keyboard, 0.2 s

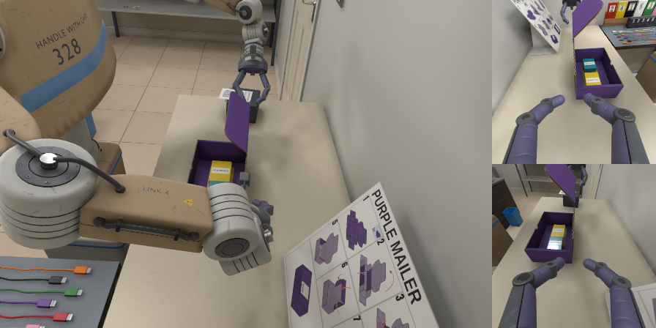R 30 527 477, 4 54 84, 100 -2 -4, 29, tips 0 -23 146, 0 22 147. L 48 527 900, -2 54 -84, -100 2 4, 29, tips 0 23 146, 0 -22 146. Base. Camera 702, 4 66 75, 100 -6 0

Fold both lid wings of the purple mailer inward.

R> w6 x2 thumb 0 1 -1 index 0 -2 -1 L> s6 x1 thumb 0 -1 -1 index 0 1 0
